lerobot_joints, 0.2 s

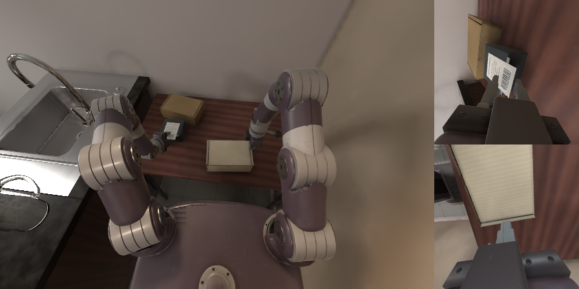R joints -7 49 -2 110 0 22 -86, 459 -142 909, 1 0 -100, 100 4 1, 0. L joints 22 42 42 94 -28 -48 -88, 523 296 869, 77 -6 -64, -64 4 -77, 35. Torso joints 758. Base. Head 3 57. Camera 13 5 1620, 54 3 -84, 5 -100 0
{"right_j1.pos": -6.6, "right_j2.pos": 49.0, "right_j3.pos": -2.1, "right_j4.pos": 110.1, "right_j5.pos": 0.2, "right_j6.pos": 22.2, "right_j7.pos": -86.1, "right_grip.pos": 0, "left_j1.pos": 22.3, "left_j2.pos": 42.2, "left_j3.pos": 41.5, "left_j4.pos": 93.9, "left_j5.pos": -27.6, "left_j6.pos": -48.2, "left_j7.pos": -88.3, "left_grip.pos": 38, "t1.pos": 758.3, "forward.pos": 0.0, "left.pos": 0.0, "turn_left.pos": 0.0, "pan.pos": 3.0, "tilt.pos": 57.4}

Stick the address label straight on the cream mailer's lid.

{"right_j1.pos": -6.6, "right_j2.pos": 49.3, "right_j3.pos": -2.2, "right_j4.pos": 109.8, "right_j5.pos": 0.2, "right_j6.pos": 22.5, "right_j7.pos": -86.2, "right_grip.pos": 0, "left_j1.pos": 22.4, "left_j2.pos": 42.6, "left_j3.pos": 41.3, "left_j4.pos": 93.6, "left_j5.pos": -27.8, "left_j6.pos": -48.0, "left_j7.pos": -88.2, "left_grip.pos": 7, "t1.pos": 758.3, "forward.pos": 0.1, "left.pos": 0.1, "turn_left.pos": 0.0, "pan.pos": 3.1, "tilt.pos": 57.4}
